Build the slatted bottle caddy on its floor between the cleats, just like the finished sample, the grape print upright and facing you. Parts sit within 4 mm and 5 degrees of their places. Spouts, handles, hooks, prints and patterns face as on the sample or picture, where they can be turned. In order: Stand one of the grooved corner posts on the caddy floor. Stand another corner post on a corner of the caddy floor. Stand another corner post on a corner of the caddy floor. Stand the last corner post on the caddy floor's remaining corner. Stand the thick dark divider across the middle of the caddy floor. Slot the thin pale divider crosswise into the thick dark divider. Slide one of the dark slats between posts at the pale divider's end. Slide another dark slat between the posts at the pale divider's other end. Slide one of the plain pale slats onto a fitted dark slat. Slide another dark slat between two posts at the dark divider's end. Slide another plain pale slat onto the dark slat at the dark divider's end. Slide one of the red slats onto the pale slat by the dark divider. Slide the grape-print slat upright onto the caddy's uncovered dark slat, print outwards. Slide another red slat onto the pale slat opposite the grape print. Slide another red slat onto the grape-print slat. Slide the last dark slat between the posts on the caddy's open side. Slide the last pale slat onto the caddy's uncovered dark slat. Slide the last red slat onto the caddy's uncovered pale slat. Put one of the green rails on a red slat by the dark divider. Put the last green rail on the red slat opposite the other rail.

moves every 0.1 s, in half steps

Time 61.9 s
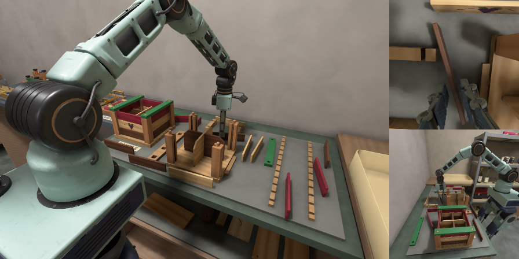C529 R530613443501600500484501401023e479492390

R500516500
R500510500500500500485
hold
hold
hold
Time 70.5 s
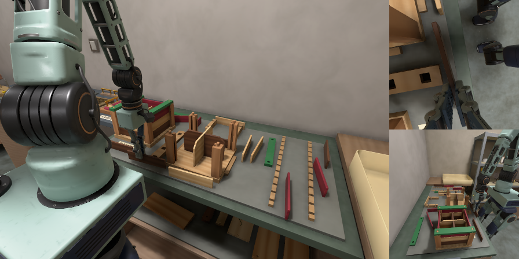C529 R448607397500600500462501408006e438457365

R506412499
R516398497
R538392494500502500500
R563392490
R589400487500504500500
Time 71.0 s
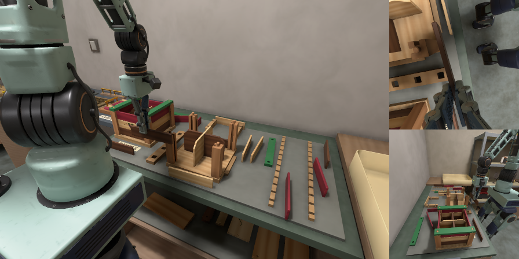C529 R458579395500600502461501408006e441448336

R603414484498506500500
R611438482498506498500
R611464482498506498500
R599488485
R585506488500504498500
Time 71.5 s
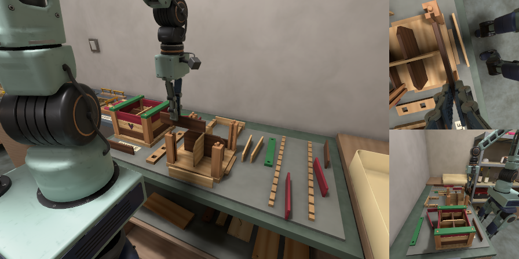C529 R486567390499600501457501410006e444447329

R558530492500504498500
R532544495
R514540499
R504526499
R500512498
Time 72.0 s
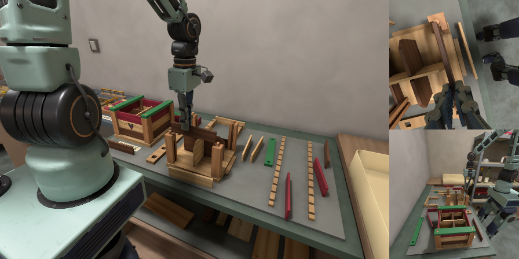C529 R492576389500600500455500411006e447449340

hold
hold
R500504502
R498508502498502500500
R498510500
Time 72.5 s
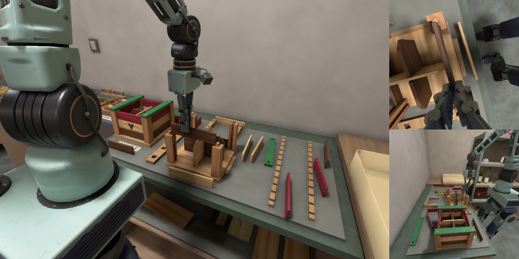C529 R492577389500600500455500411006e447449341

R500510500
R500510498
R500510500
R500516500
R500526500
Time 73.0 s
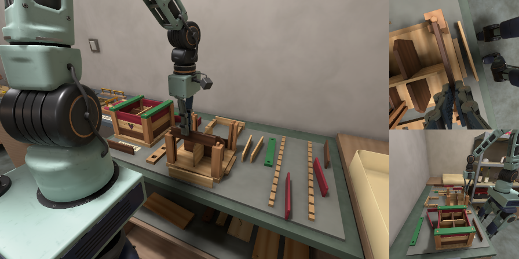C529 R492581389500600500455500411006e447450344

R500542500
R500556500
R500570500
R500576500
R500568500
